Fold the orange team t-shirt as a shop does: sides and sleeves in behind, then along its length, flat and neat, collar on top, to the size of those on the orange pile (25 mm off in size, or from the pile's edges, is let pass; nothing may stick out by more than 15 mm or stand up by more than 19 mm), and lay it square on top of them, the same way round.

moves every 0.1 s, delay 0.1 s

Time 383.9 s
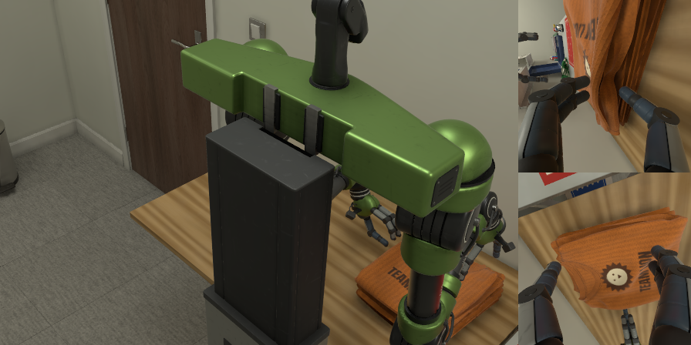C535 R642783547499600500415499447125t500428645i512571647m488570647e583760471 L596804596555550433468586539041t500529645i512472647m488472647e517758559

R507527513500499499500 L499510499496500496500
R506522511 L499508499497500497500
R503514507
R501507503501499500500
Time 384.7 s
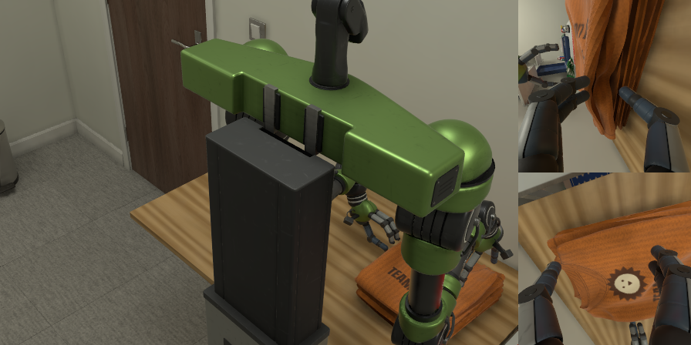C535 R645793552500600501416500446125t500428645i512571647m488570647e585760472 L595807596557544431472590535041t500529645i512472647m488472647e516758560

L500500499t500504500i500496500m500496500
R500501499 L502499498t500513500i500487500m500488500
R500503499 L503497497501500501500t500514500i500486500m500486500
R500505499 L505496495502500502500
R500506499 L506495494503500502500
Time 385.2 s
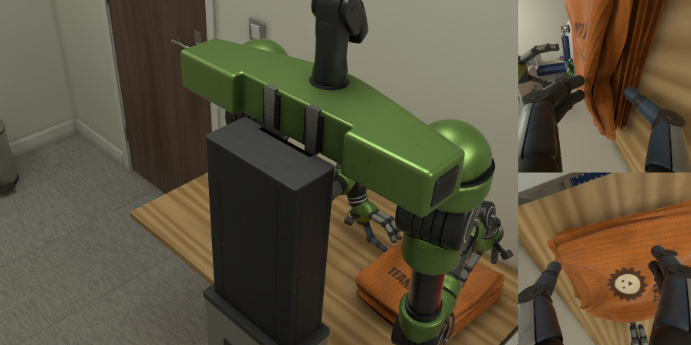C535 R645794552500600501416500446125t500428645i512571647m488570647e585760472 L596807596557545431472589535061t500540646i512462647m488462647e517758560

R500507499 L507495493503500502500
R500507498 L507495492503500502500
R500508498 L508495491503500503500
R499509498 L509495491504500503500
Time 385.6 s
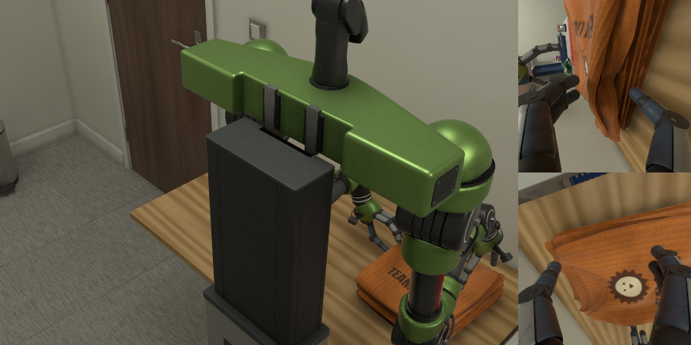C535 R645796552500600501416500446125t500428645i512571647m488570647e584760472 L598806594556548432470588537069t500544645i512458647m488457647e517758559

R499510499 L509494490504500503500
R500511499 L510494489504500503500
R500511499 L510494488504500503500
R500511499 L511495488504500503500
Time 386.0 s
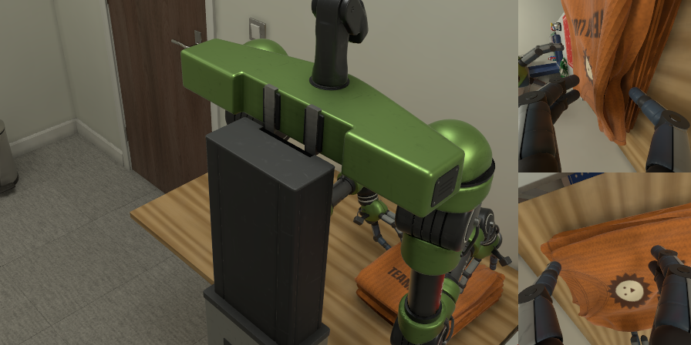C535 R645799552500600500416500446125t500428645i512571647m488570647e584760471 L601805592554553434467585541069t500544645i512457647m488457647e518758557

R500511499 L511495487504500504500
R500511499 L512495486504500504500
R500510499 L512495486504500503500
R500510499 L512495486504500503500
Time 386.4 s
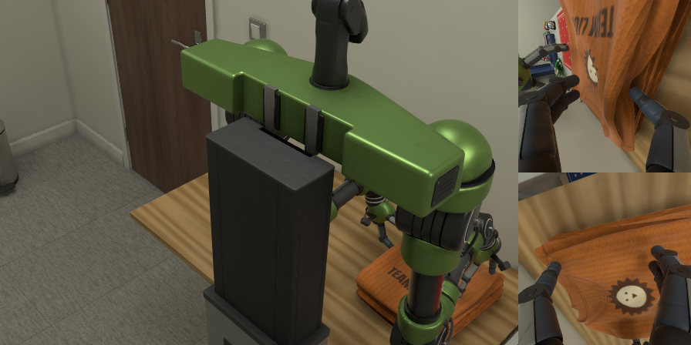C535 R645803552500600500416500446125t500428645i512571647m488570647e584760471 L604803588552557437464582545069t500544645i512457647m488457647e519758556

R499510499 L510496487503500503500
R499510499 L509496488503500503500
R499509499 L508497490503500502500
R499509499 L506499492503500502500
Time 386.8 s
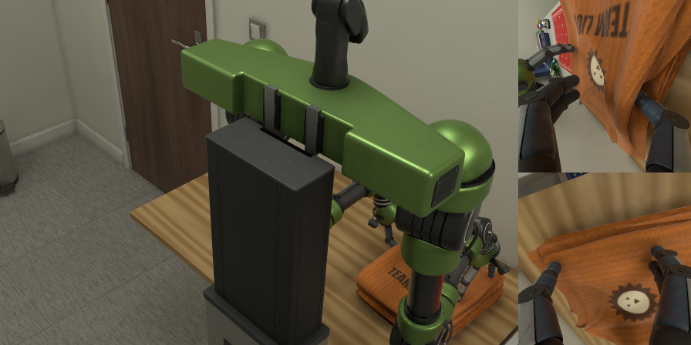C535 R645806552500600501416500446125t500428645i512571647m488570647e583760470 L608802583549562439460578548070t500544645i512457647m488457647e520758555

R499508499 L504502494503500502500
R500507499 L503505495
R500506499 L502508497502500502500
R499506499 L501509497
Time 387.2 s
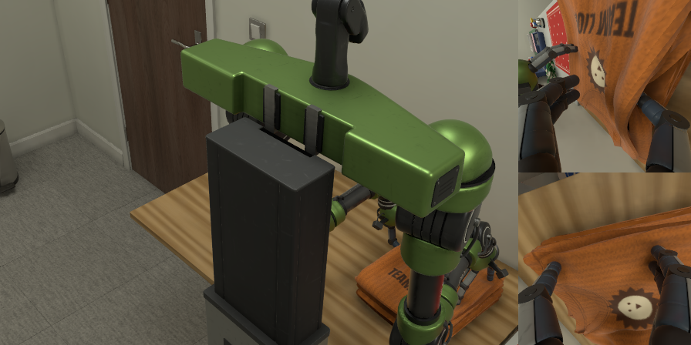C535 R645809552500600501416500446125t500428645i512571647m488570647e583760470 L610803581548566442459576551070t500544645i512457647m488457647e521758554

L501506498502500501500
R499502500
hold
Lt500502500
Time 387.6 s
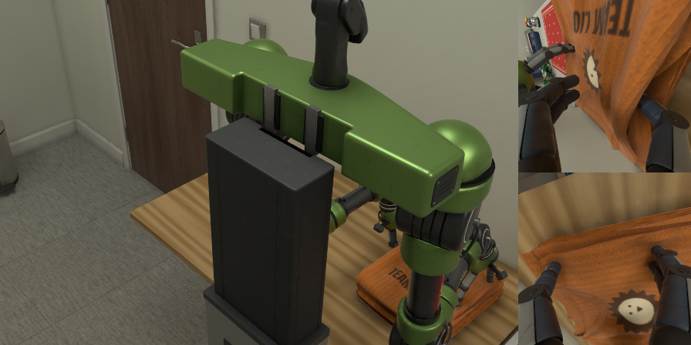C535 R645811552500600501416500446126t500428645i512571647m488570647e583760470 L611805581547567443457574552068t500542645i512457647m488457647e521758554

Rt500501501 Lt500503500
hold
L499501499
Lt500504501
Ri500499499
hold
Rt500501500 Lt500505500
hold
Ri500500501
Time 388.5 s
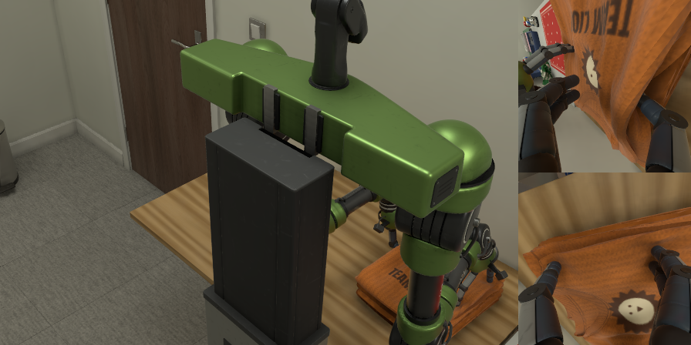C535 R645811552500600501416500446125t500428645i512571646m488570647e583760470 L611805581547568443457574553068t500543646i512457647m488457647e521758554

R500501499 L499501500t500506500
Rt500501500 L498501501
R500501498 L497502502t500506500
R501501498 L496502503t500506500
R501500497 L496502503
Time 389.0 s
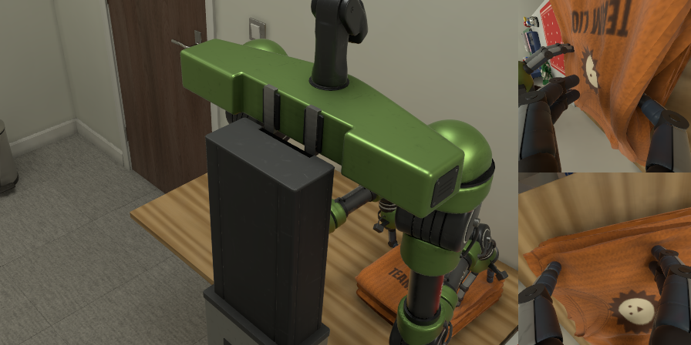C535 R646811552500600501416500446125t500428645i512571646m488571647e583760470 L610805581547568443457574552069t500543646i512457647m488457647e521758554

Ri500499501 L495501504
R501501497 L495501504
R501501497 L495501504t500506500
R501501497t500501501 L495502504
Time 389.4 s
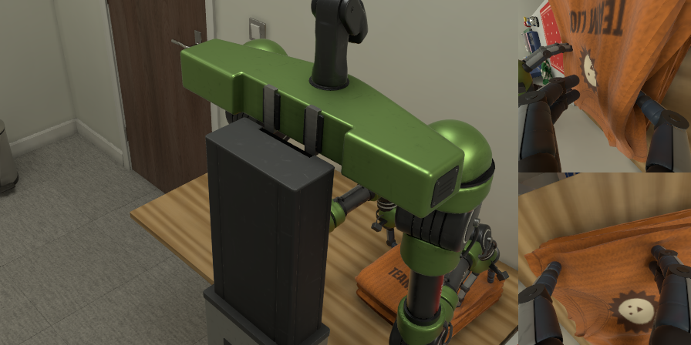C535 R646811551500600501416500446125t500429645i512571647m488571647e583760470 L609805583547567443458574552069t500543646i512457647m488457647e521758554

R502501497i500498500 L494502504
R502501496 L494502504t500507500
L494502504t500507499
R501501497 L495502504
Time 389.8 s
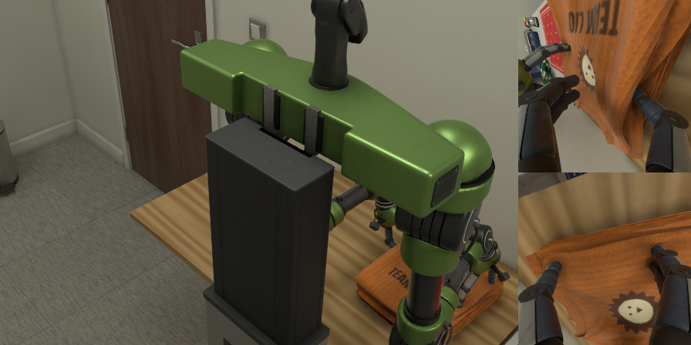C535 R646811551500600501416500446125t500429646i512570647m488571647e583760469 L608805584547567443458574552069t500543646i512457647m488457647e520758555

R501501497 L495502503t500508499
R501501497 L496502503
hold
Lt500509500
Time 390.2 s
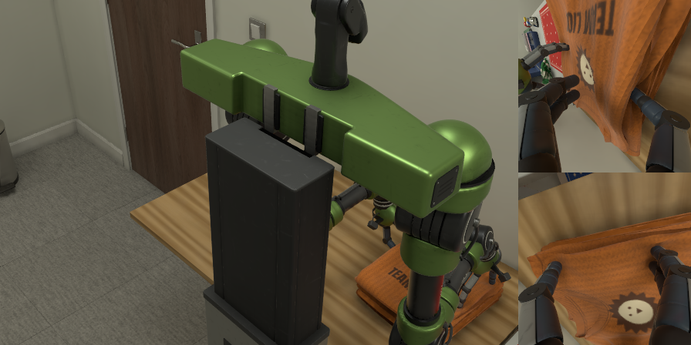C535 R647811550500600501416500446124t500429646i512570647m488571647e583760469 L607805585547567443458574552068t500543645i512457647m488457647e520758555

Rt500500499
hold
L498501500t500510501
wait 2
Ri500499500 L498502500t500510500
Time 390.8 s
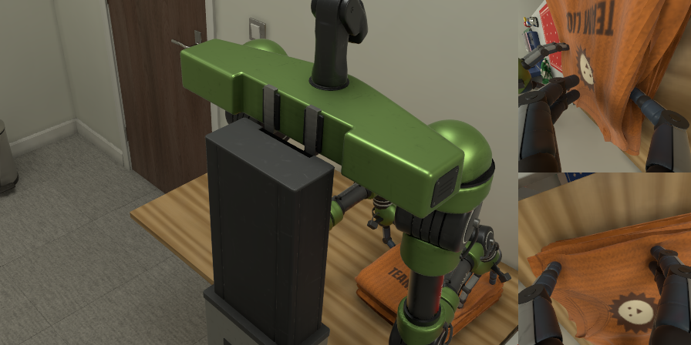C535 R647811550499600501416500446125t500429645i512570647m488571647e583760469 L607805585547567443458574552069t500543645i512457647m488457647e520758555

Ri500500501 Lt500511500
Rt500499500i500500501
Rt500499501 Lt500511499
Ri500499500
Rt500500501
Ri500500499 Lt500512499
L498502501
L497503501
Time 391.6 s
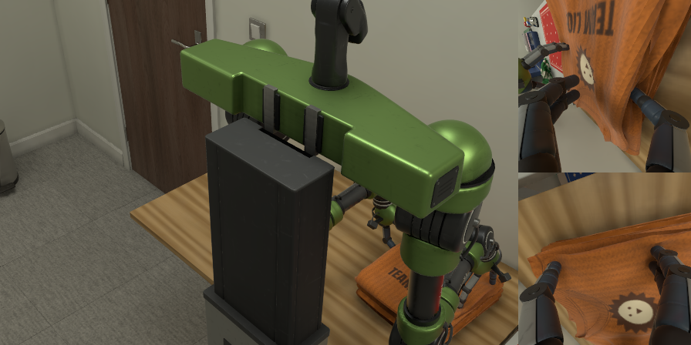C535 R647811550499600501416500446125t500428646i512570647m488571647e583760469 L607805585547567443458574552069t500543646i512457647m488457647e520758555

R501501498 L496503502
Rt500501499 L495503503
R501501498 L495504504
R501501498 L494504504
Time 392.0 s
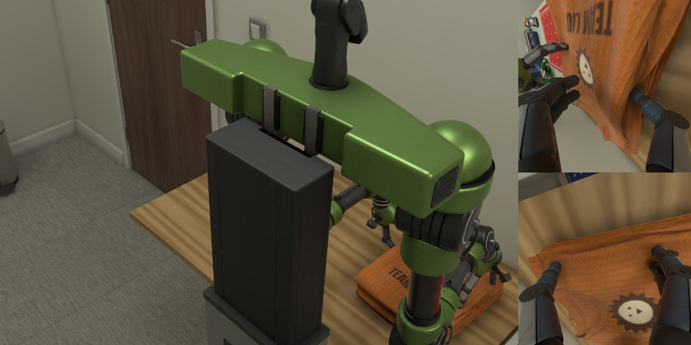C535 R647811550500600501416500446125t500429646i512571646m488571647e583760469 L606805586547567443458574552069t500543645i512457647m488457647e520758555

L494504504t500513500
Rm500499501 L494504504
R500501498i500499501 L494504504
L495504503t500515499
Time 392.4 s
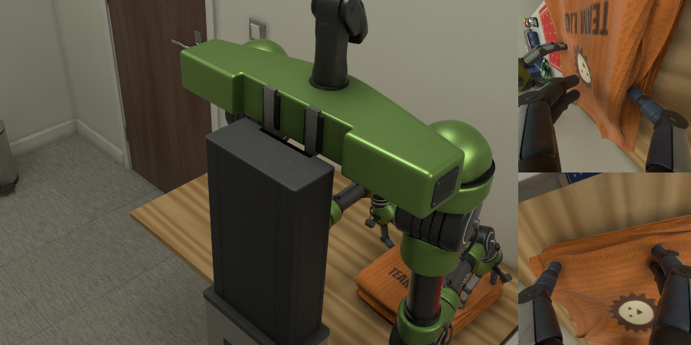C535 R647811549499600501416500446125t500429645i512571646m488571647e583760469 L605805587547567443458574552068t500542646i512457647m488457647e520758555

R500501498t500499500
L496504502t500516499
Rt500500501m500498500 Lt500517499
hold
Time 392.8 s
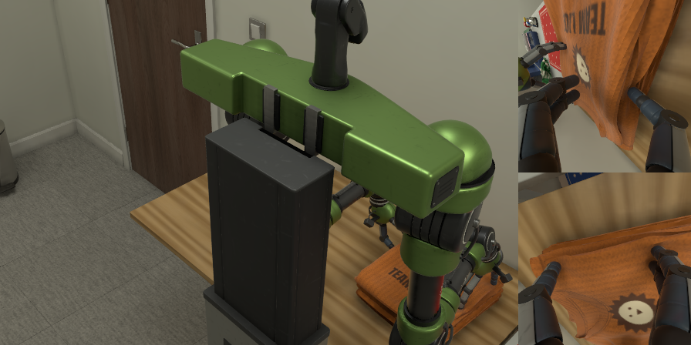C535 R647811549499600501416500446126t500428645i512571647m488571647e583760469 L605805588547567443458574552067t500541646i512457647m488457647e520758555

Lt500518499
Rm500499500
Lt500519498
R500501499
L496503502t500520498
L494503504
L492501506499500500500
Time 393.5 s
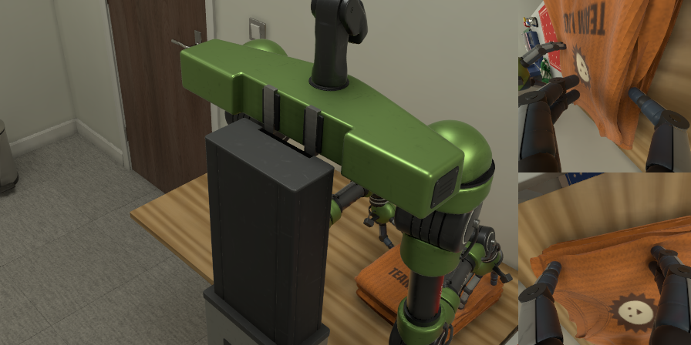C535 R647811549499600501416500446125t500428646i512571647m488570646e583760469 L605805588547568443458574553072t500546645i512457647m488457647e520758556

L492495508t500493501
Rt500500499 L492492508t500486502
L492490507t500486501
L493488507
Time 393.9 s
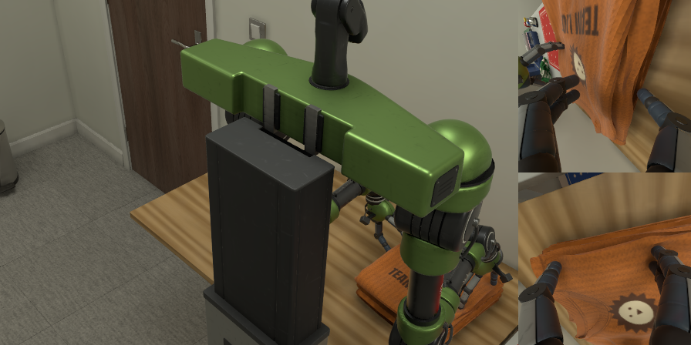C535 R647811549499600501416500446125t500429646i512571647m488571646e583760469 L602806591547567443458574552081t500556645i512457647m488457647e519758556

L494486507t500496500
L495485505
L496486503
L497489502
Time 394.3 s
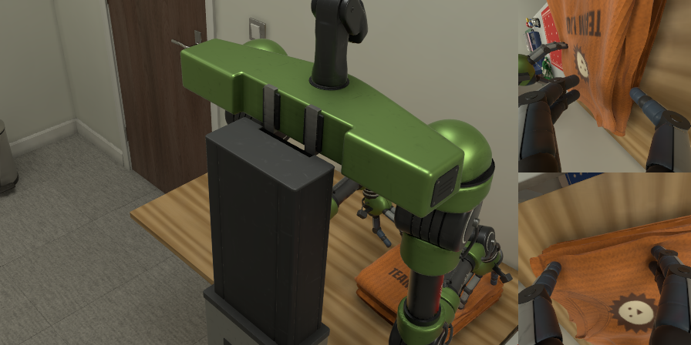C535 R647811549499600501416500446125t500428645i512571647m488571646e583760469 L600801593547567443458574552070t500545645i512457647m488457647e519758557

Rt500500501
L499497500
hold
Ri500498500
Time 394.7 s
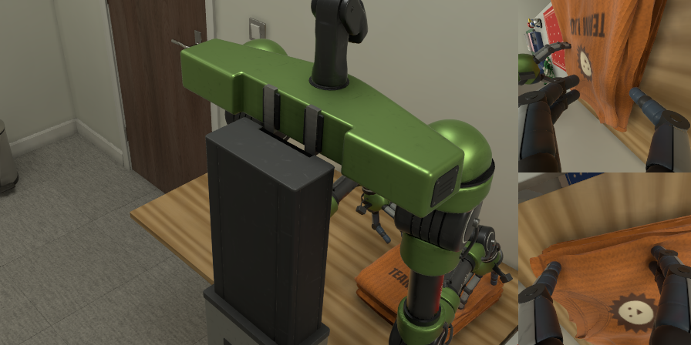C535 R647811549499600501416500446125t500428646i512571647m488571646e583760469 L600799594547567443458574552070t500544645i512457647m488457647e519758557

hold
Lt500501500i500498500m500498500
Rm500499501 L501498499501502501500t500510500i500490500m500490500
L502495499503504502500t500518500i500482500m500482500
L503492499505507502500t500520500i500480500m500480500
L504489499506509503500t500516500i500484500m500484500
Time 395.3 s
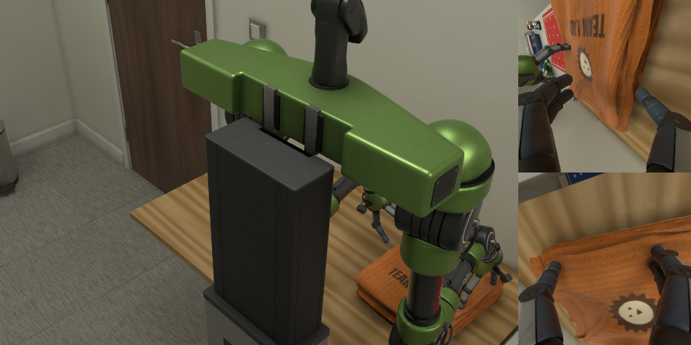C535 R647811549500600501416500446125t500428646i512570646m488571647e583760469 L600798594545569443458573554096t500557646i512444647m488444647e519758557

Ri500499501 L505488499508511503500i500491499
L506488498508512503500
Rt500501499 L507488498509513504500
Rm500498500 L507487498509514504500
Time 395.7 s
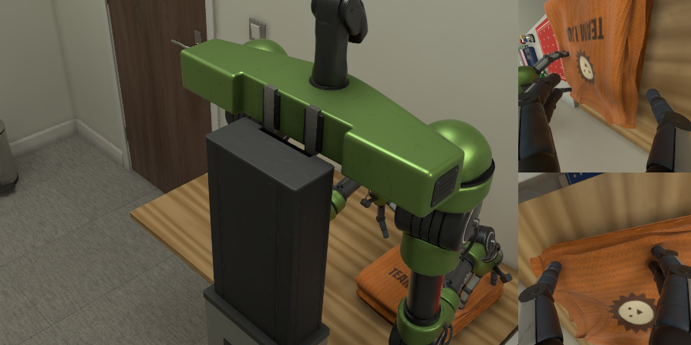C535 R647811549500600501416500446125t500428646i512571647m488571647e583760469 L601795594536575444463567565120t500569646i512432647m488432647e523757558

L508487498510515505500
L508488497511516505500
L509488496511517505500
L509490496512517505500
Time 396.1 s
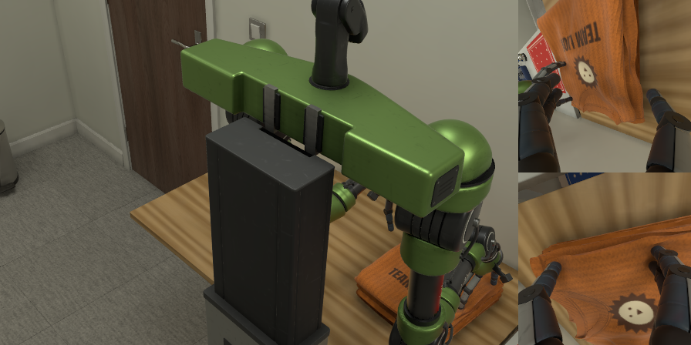C535 R648811549499600501416500446125t500429645i512571647m488570646e583760469 L604791593522582448472557577121t500569646i512432646m488432647e527755559

Rt500500501 L509492495512518505500
L510494495512518505500
L510496495512519503500
L510498495513519500500
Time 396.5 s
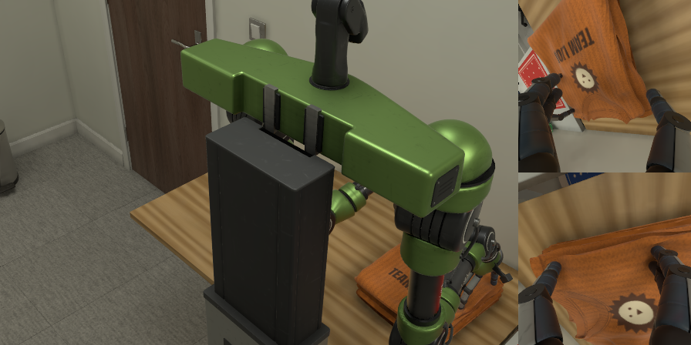C535 R647811549499600501416500446125t500428645i512571647m488570646e583760469 L606789592508589456486545588121t500569646i512432646m488432647e532754559

Rm500499501 L510498494513520498500
L510499493512520497500
L510499493512520497500
L510500493512520497500
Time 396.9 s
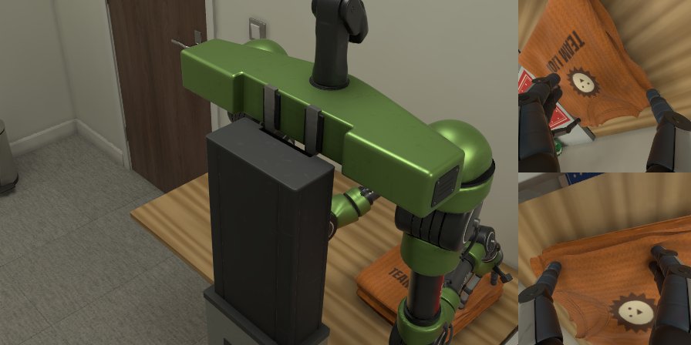C535 R648811549499600501416500446125t500428646i512571647m488571647e583760469 L610788591501595468507532594121t500569646i512432646m488432647e533754556

L510501493511520497500
L510502492511519497500
L510502492510518497500
Ri500498500 L510503492510517497500
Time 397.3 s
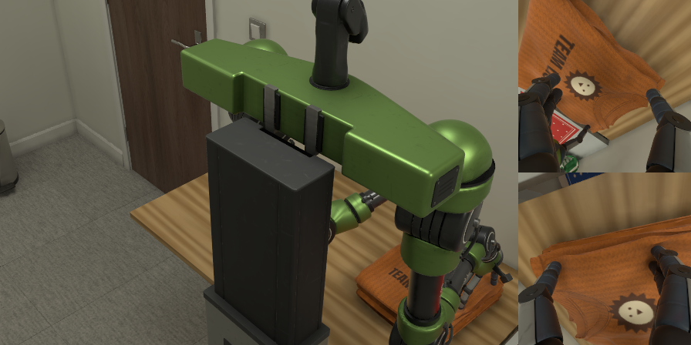C535 R648811549499600501416500446125t500428646i512571647m488571647e583760469 L613789589498598478526521594121t500569646i512432646m488432647e532755553

L509503492510516498500
L509504493509516498500
Ri500499500 L508504493508515498500
L508504494508513498500
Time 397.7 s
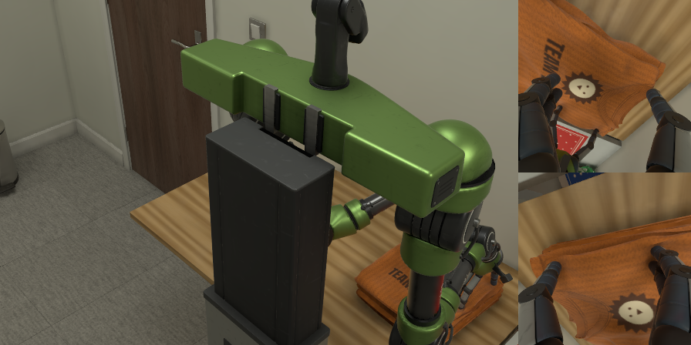C535 R648811549499600501416500446125t500428646i512570646m488571647e583760469 L616790587498600491546509588121t500569646i512432646m488432647e531756550

L507504494507512498500
Rm500498500 L506504494506511498500
Ri500499501 L504503496504508498500
L502502497
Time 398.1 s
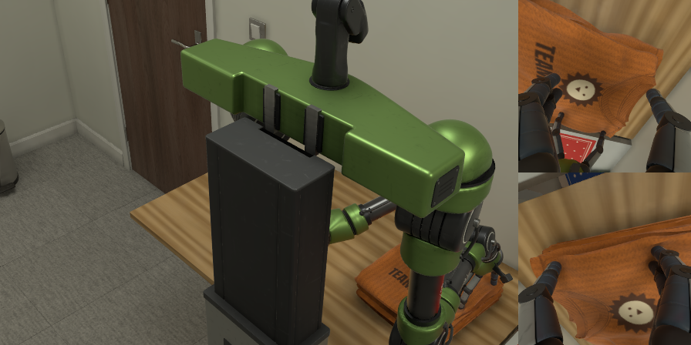C535 R648811549499600501416500446125t500428646i512570646m488570647e583760469 L619792585499600499558502582121t500569646i512432646m488432647e529757548

Rm500499500
hold
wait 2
L499503499
L499507499
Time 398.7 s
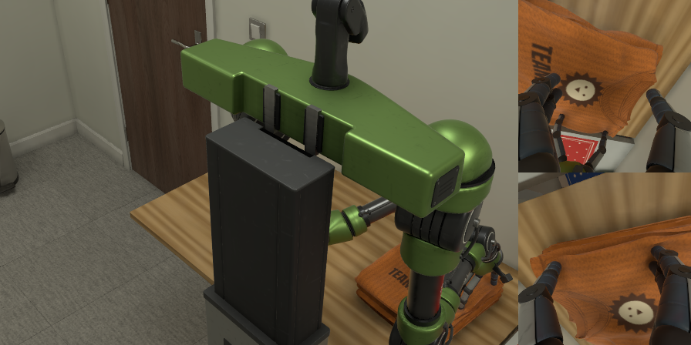C535 R648811549499600501416500446125t500428646i512571647m488571646e583760469 L619792585500600500560500580121t500569646i512432646m488432647e528757548

L499512500
L499517500
L499521500
Ri500498501m500499501 L499523500501500500500
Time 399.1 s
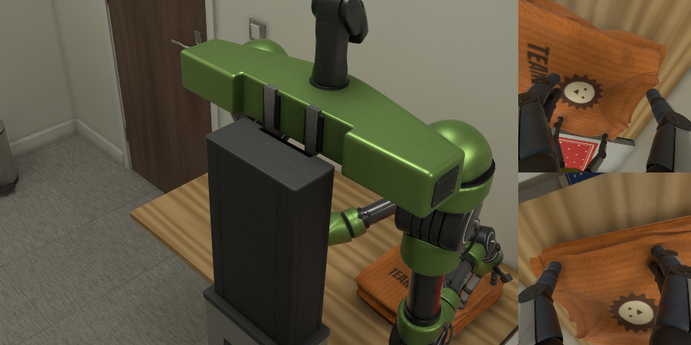C535 R648811549499600501416500446125t500428646i512571647m488571646e583760469 L619796585500600500560500580121t500569646i512432646m488432647e527757547

L499525499
Rm500498501 L500525499
L500524499
L499522500
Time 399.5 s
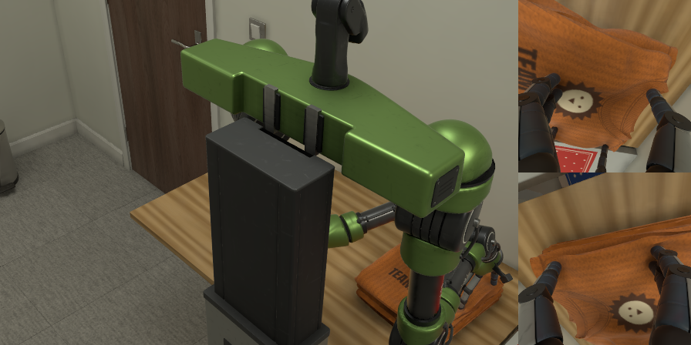C535 R648811549499600501416500446125t500428646i512570647m488571647e583760469 L619804585500600500560500580121t500569646i512432646m488432647e526758547

L499518500
Ri500499500 L499514500
hold
L499504499
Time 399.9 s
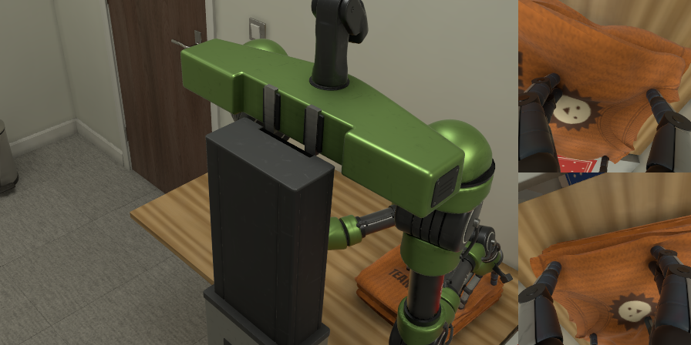C535 R648811549499600501416500446125t500428646i512570647m488570647e583760469 L619810585500600500560500580121t500569646i512432646m488432647e526758547

hold
Li500501501
Lm500501499
hold
Lt500499500
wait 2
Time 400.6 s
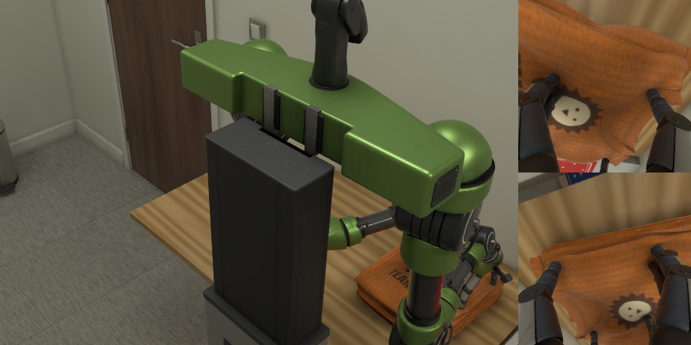C535 R647811549499600501416500446125t500428646i512570647m488570647e583760469 L619811585499600500560500580121t500569646i512432646m488432646e526758547

L500502499
L501502498m500501501
L501502497
Rm500499500 L502501496i500502501m500501501
L502501496
L502501496
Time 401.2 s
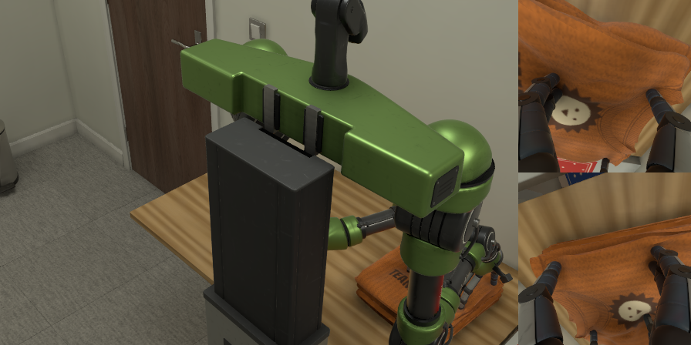C535 R647811549499600501416500446125t500428646i512570647m488570647e583760469 L619811585499600500560500580120t500569646i512431646m488432646e526757547

L502501496
Rm500499501 L503501495
L503501495500501499500t500500499
hold
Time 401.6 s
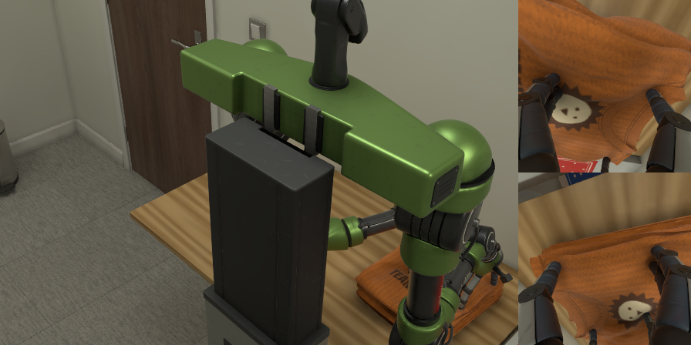C535 R648811549500600501416500446125t500428646i512570647m488571647e583760469 L621811583500600500560500580120t500569646i512432647m488432647e527757547

L502501496
Li500502500
L501501497
Rm500499500
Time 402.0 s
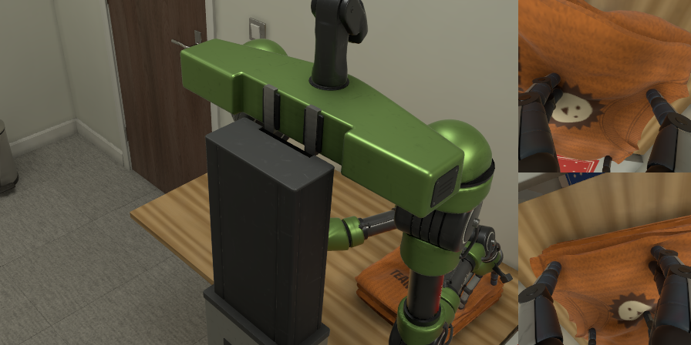C535 R648811549499600501416500446125t500428646i512570647m488571647e583760469 L621811583500600500561500579120t500569645i512432647m488432647e527757547

Lt500501501
hold
Lt500500501
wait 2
L500501499499500501500m500499500
L500502499498500502500i500501501
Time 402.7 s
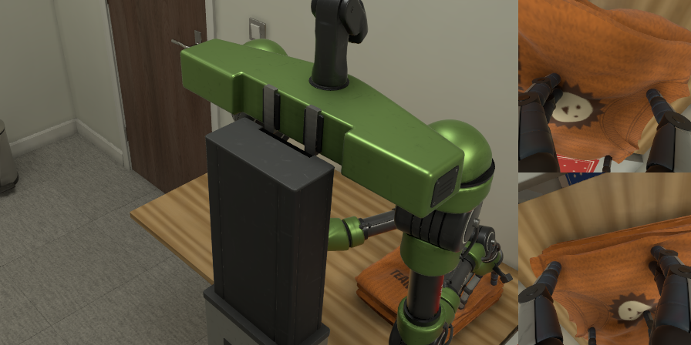C535 R648811549499600501416500446125t500428646i512570647m488570647e583760469 L621811582500600500561500580120t500570646i512433646m488432647e527757547

L500503500497500502500i500500501
L500503500497500502500t500499500
L500503499497500502500
Rt500500499i500499500 L500503498498501502500
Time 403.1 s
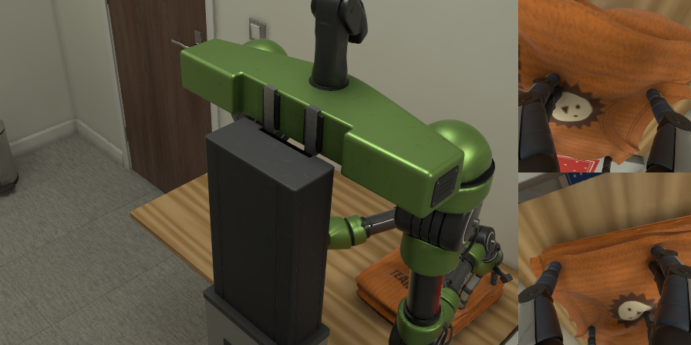C535 R647811549500600501416500446125t500428646i512570647m488570647e583760469 L622811582498600497561504579121t500569645i512432647m488432647e529757547

L500503498499502501500
L501503498499504501500m500501500
Ri500500501 L501503497499505501500i500500499
Rt500500501 L501503497499505501500
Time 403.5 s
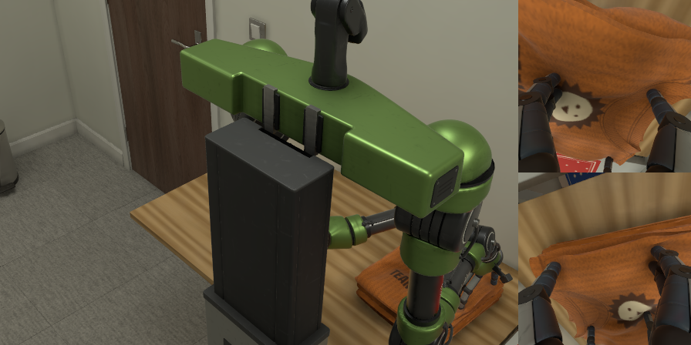C535 R647811549499600501416500446125t500428645i512570646m488570647e583760469 L622811582497600497562504578121t500570645i512432647m488432647e529757548

L501503496499505501500
L501503497499505501500t500498501i500501500
L501502497499505501500
L501502497
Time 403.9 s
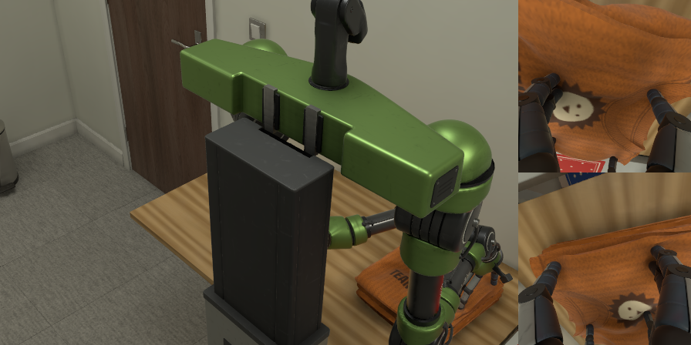C535 R647811549499600501416500446125t500428645i512571647m488570647e583760469 L622811582497600497566504575121t500570645i512432646m488432647e529756548

Ri500500499 L501502497498503500500t500497501
hold
Rt500501500
L499502498499501501500t500497501m500499500
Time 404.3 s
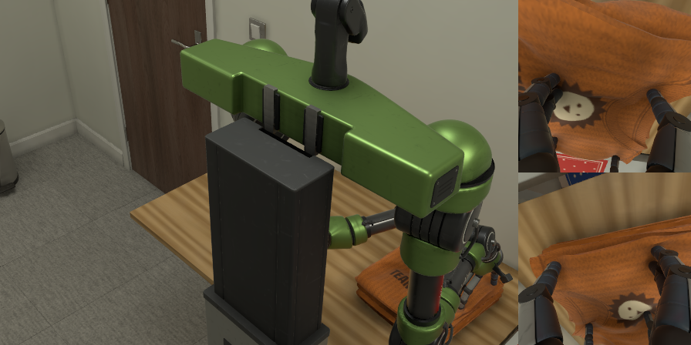C535 R648811549499600501416500446125t500428645i512571646m488570647e583760469 L623811581497600497568504574121t500570645i512432646m488432647e529756548

Li500501501
hold
hold
Ri500499501 L499496499
L499488499t500496501
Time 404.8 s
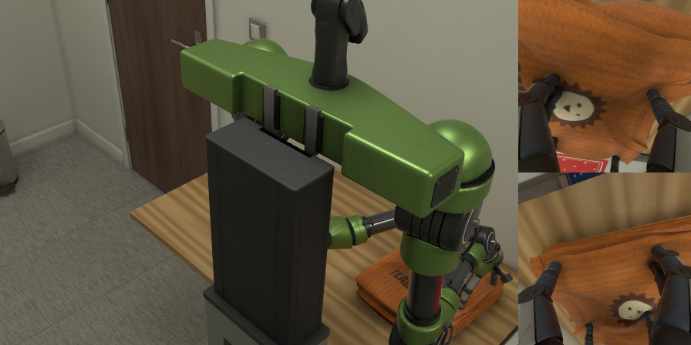C535 R648811549500600501416500446125t500429645i512571646m488571647e583760469 L623811581497600497568504573121t500570645i512432647m488432647e529756548

Rm500499500 L500480499
L500474499t500498501
L499471499500500500500t500502500
L497471499500499500500i500500499
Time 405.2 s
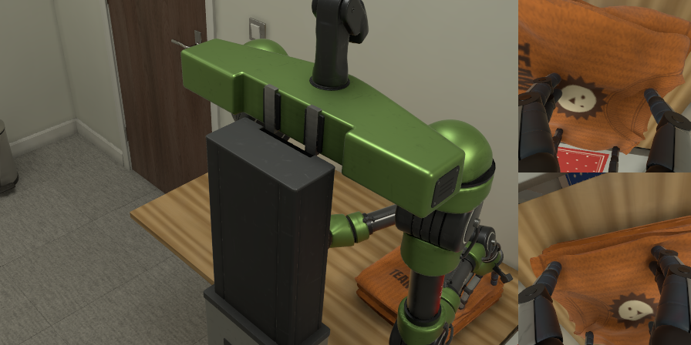C535 R648811549499600501416500446125t500429645i512571647m488571646e583760469 L623806581496600497568505573117t500566646i512433647m488432647e530756548

Rt500500501 L494471500501498499500t500502499
L490471501501497499500
L485471502502496499500i500499500
Ri500498500 L480472503502496499500
